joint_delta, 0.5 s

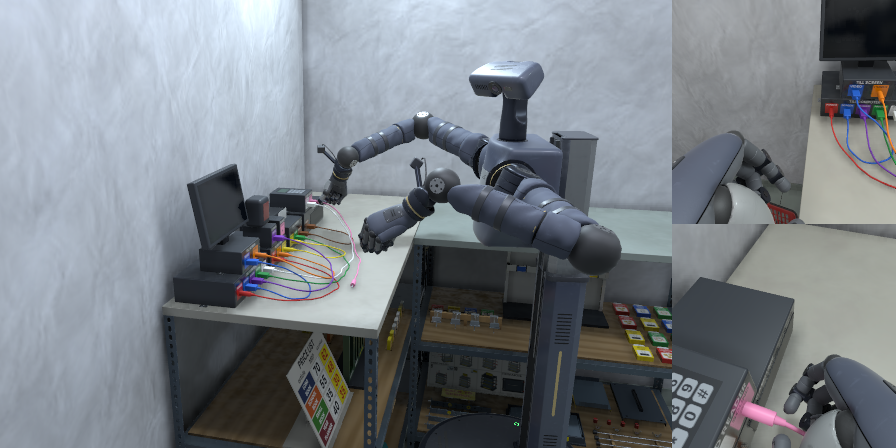R joints 112 54 -124 95 -112 73 -22, 622 -390 97, 53 20 -82, -13 -94 -31, 10, tips 17 29 106, 18 65 108, 7 44 69, -10 41 60, -22 40 55. L joints 111 109 -93 134 -94 61 -122, 399 360 203, 17 -47 -86, -94 -34 0, 15, tips 15 -26 124, 15 -68 126, 6 -43 74, -10 -40 66, -22 -40 59. Torso joints 685. Base. Camera 358 1631 636, 10 -95 -29, -99 -10 0

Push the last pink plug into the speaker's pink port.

R544541507577496536480503t501498501i500503500m500500505r500498505l501499504 L500501501501501501500499t500500500i500500499m500500500r500500500l500500499 B500500500
